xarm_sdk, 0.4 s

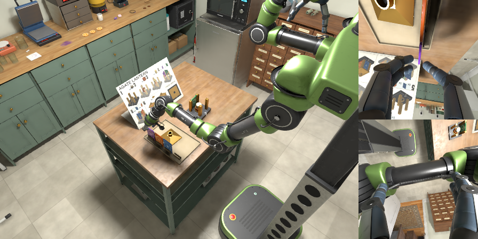R 275 -202 1552, 0 0 -100, 100 0 0, 126, tips 0 -75 146, 12 74 147, -12 74 147. L 702 369 983, 41 -6 -91, -9 99 -10, 19, tips 0 18 146, 12 -18 147, -12 -17 147. Base. Camera -106 806 2025, 52 -42 -74, -66 -75 -3
right.set_servo_cartesian([274.7, -201.6, 1552.1, -179.9, 0.0, 90.0])
right.set_gripper_position(850)
right.move_thumb(0.0, -74.8, 145.6)
right.move_index(11.5, 73.6, 146.7)
right.move_middle(-11.5, 73.6, 146.7)
left.set_servo_cartesian([701.5, 369.4, 982.6, -173.7, 23.9, -172.4])
left.set_gripper_position(125)
left.move_thumb(0.0, 18.1, 145.9)
left.move_index(11.5, -17.7, 147.0)
left.move_middle(-11.5, -17.4, 146.8)
base.move(0.0, 0.0, 0.0)

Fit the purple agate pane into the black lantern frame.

right.set_servo_cartesian([274.9, -201.3, 1552.1, -179.9, 0.0, 90.0])
left.set_servo_cartesian([700.7, 368.7, 943.7, -173.7, 23.8, -172.8])
left.set_gripper_position(122)
left.move_thumb(0.0, 18.2, 145.8)
left.move_index(11.5, -17.8, 146.9)
left.move_middle(-11.5, -17.2, 146.7)
base.move(0.1, 0.1, 0.0)
